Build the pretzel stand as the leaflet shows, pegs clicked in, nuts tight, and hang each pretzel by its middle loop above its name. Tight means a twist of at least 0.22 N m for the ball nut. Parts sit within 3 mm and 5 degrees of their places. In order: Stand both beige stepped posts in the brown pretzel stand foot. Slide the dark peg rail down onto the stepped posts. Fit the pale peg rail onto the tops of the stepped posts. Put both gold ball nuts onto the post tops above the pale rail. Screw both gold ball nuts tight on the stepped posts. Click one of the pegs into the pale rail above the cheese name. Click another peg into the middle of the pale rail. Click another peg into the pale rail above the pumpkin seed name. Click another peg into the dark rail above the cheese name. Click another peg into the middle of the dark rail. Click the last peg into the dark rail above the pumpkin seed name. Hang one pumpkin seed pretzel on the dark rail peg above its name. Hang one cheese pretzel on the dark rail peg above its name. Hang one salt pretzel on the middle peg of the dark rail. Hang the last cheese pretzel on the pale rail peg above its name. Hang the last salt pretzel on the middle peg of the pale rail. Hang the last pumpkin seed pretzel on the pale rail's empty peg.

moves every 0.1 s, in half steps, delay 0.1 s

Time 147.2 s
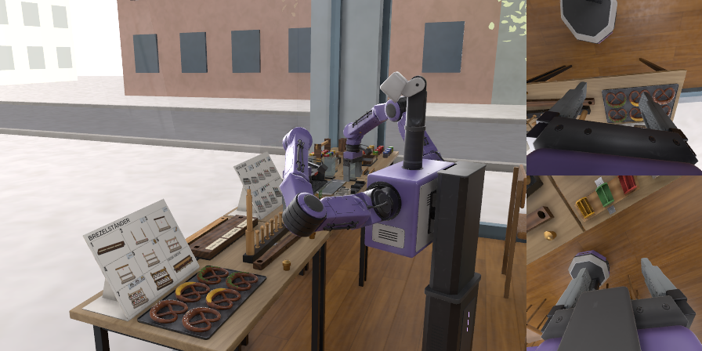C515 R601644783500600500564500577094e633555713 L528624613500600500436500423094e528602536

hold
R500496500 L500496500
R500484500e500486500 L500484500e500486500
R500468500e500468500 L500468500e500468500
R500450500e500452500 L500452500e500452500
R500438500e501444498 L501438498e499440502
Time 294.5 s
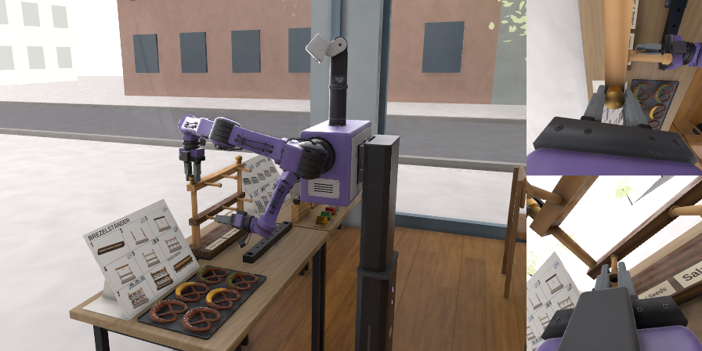C515 R450666710408499540534550580016e533622751 L429623703500600500585500448033e470564629

hold
hold
hold
R504500497 L500496500
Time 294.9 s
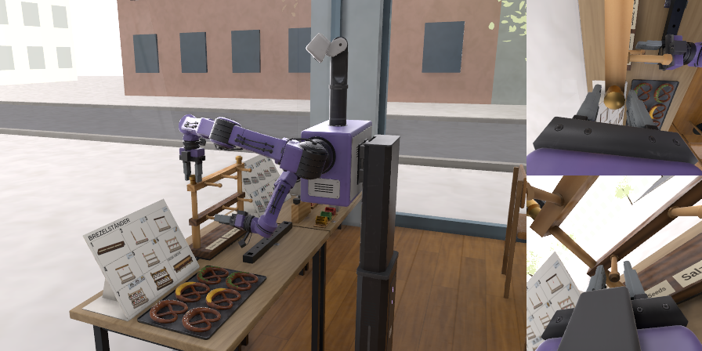C515 R450666710408499540534550580034e533622751 L429623703500600500585500448046e470564630

R518500491e508510502 L499474497
R538500483 L499448497
R556500479 L504428493500496500500
R565496477499502497500 L510426485500490500500
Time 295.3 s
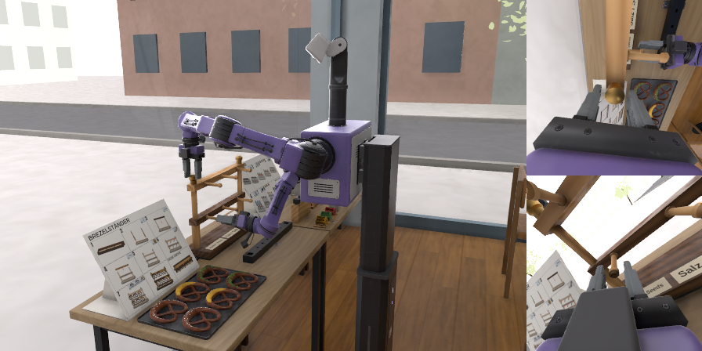C515 R454666708408499540534550580034e534623751 L429618702500600500585500448046e470562630

R564492488493502492500 L522450462497474501500
R558484505485506486500 L532480436494458499500
R544474533473510473500 L546522409490442497500
R534462557464512464500e536460581 L557556395490432497504
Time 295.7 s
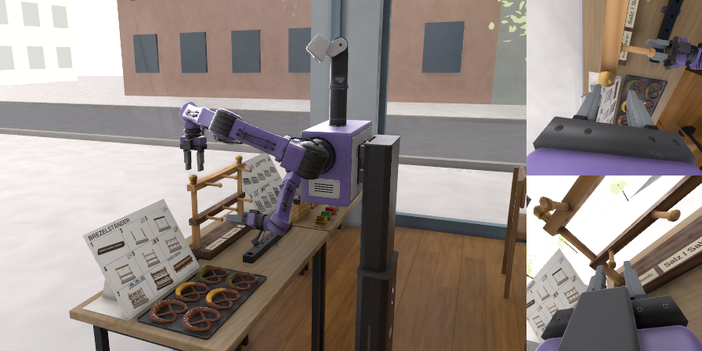C515 R464664707409506541538552577034e536623754 L432611696500600498592499462046e471556624

R526448578458516459500e546448595 L566588392488428496500
R528442588455518455500e557442596 L569606398488428496500
R532434588454520452500e561438589 L571618408489430495500
R541432583454522452500e565440580 L574624416489434495500
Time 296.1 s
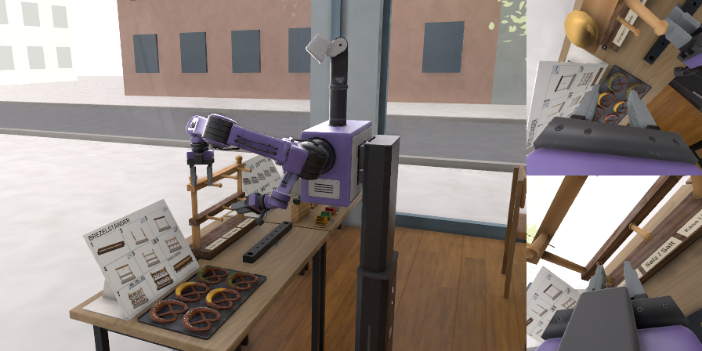C515 R469657719418536544557556560034e543616768 L442624679503600493600497501050e468558606

R550426579455524451500e564442568 L574626421490436493500
R557422573457526452500 L573626422489438495500
R561420571458526450500 L572624420491438496500
R561418566458526450500 L573620418490438497500
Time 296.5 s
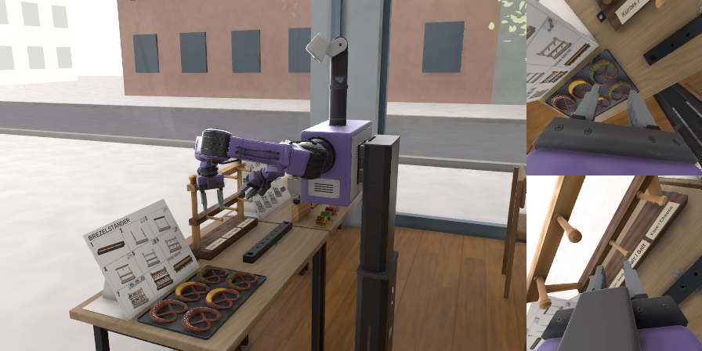C515 R477645732438567540578550537034e553606780 L454645666509599489593495536050e466567594

R562416565456526449500 L574618416492438498500
R562412563456526449500e546450530 L576616415492438498500
R566412560455526451500 L577614413492436498500
R568412557455526451500 L579610414492436498500
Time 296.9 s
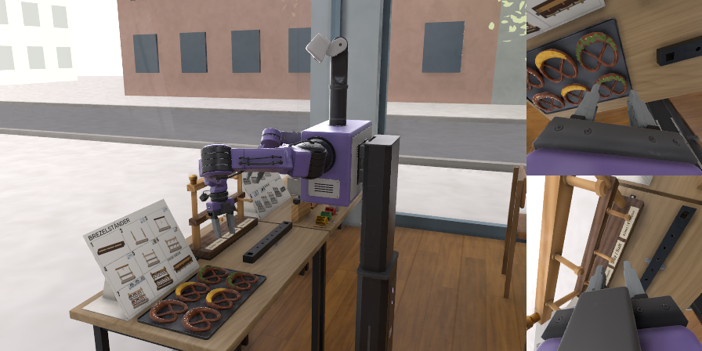C515 R487631742465589528594532515034e562597787 L466665652514598489575497566050e468577583

R567414554456524453500 L577610418494438499500
R563418548458522459500 L571608426494444499500
R553432538465518467500 L556596443496458500500
R539448529474514476500 L539576462496472500500
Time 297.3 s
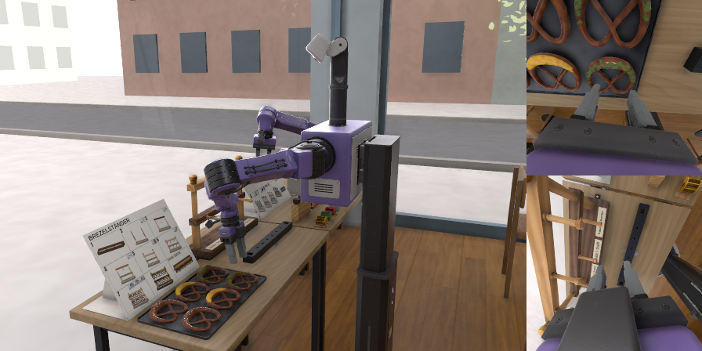C515 R498618751491599508600509497034e569589790 L478683639518598491548499588050e472586572

R522468518 L521546481
L511522492500494500500
hold
hold
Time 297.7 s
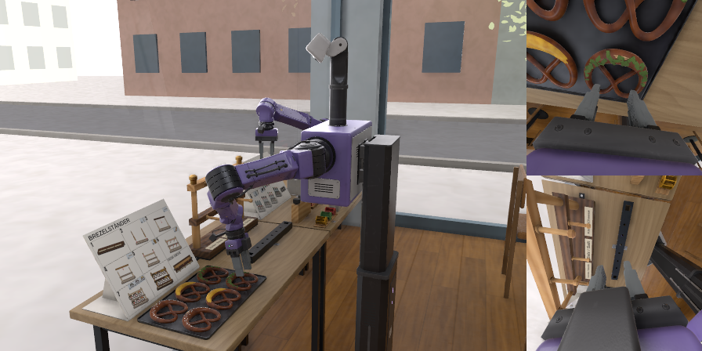C515 R502612754499600500600501492034e572586791 L482691635519598491540500592050e474591570

L500500500
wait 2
L499500497 B500500499
R502500501 L499500497500498500500 B500500497
R505500503500502500500 L500500496 B500500495
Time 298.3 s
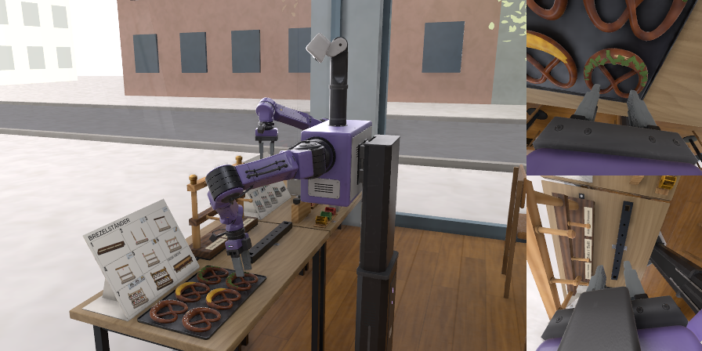C515 R502612754500600500600500492034e572586791 L482691635519598492540500592050e474591570

R506500505 L502500496 B500500493
R508500506 L503500495500498500500 B500500491
R508500506500502500500 L502500492 B500500489
R508500506 L502498487500496500500 B500500488
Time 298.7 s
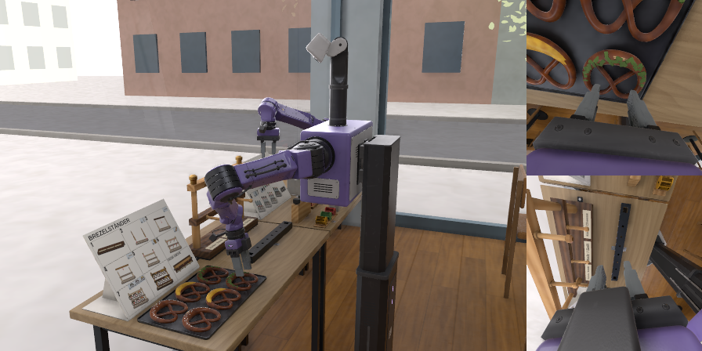C515 R504612756500600500599501489034e575586791 L482691636519598492541500591050e473591571

R507500504 L504498484500496500500 B500500487
R507500504498502499500 L505500482500494500500 B500500486
R507500504 L506500479500494500500 B500500484
R507500504500502500500 L505500478500492500500 B500500483
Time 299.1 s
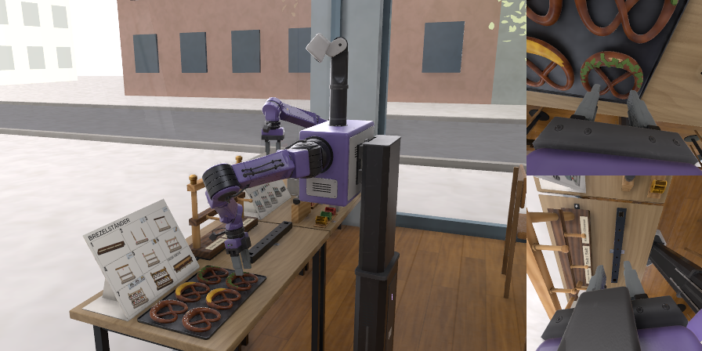C515 R509612759500600500599500485034e582585791 L481691638519598491542500591050e471590573

R506500505500502500500 L506500474498492499500 B500500481
R507500504 L505500471498492499500 B500500480
R505500503501502498500 L506500470500492500500 B500500479
R505500503 L507500468500490500500 B500500479
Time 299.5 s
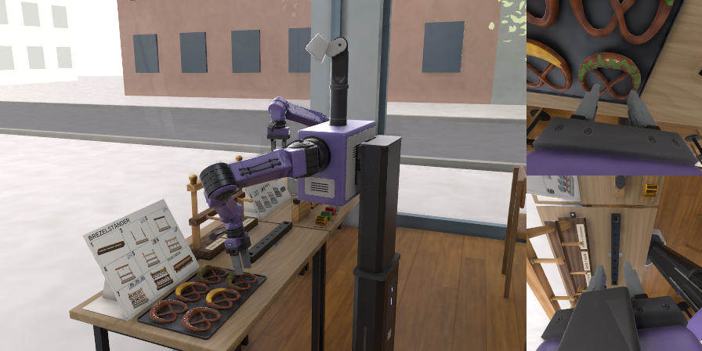C515 R516612763500600500598500478034e590585791 L481691639519598491543500590050e469590574

R504500502500502500500 L506500465500490500500 B500500478
R504500502 L506500465500490500500 B500500477
R505500503 L507500463500490500500 B500500476
R505500503 L507500463500488500500 B500500475
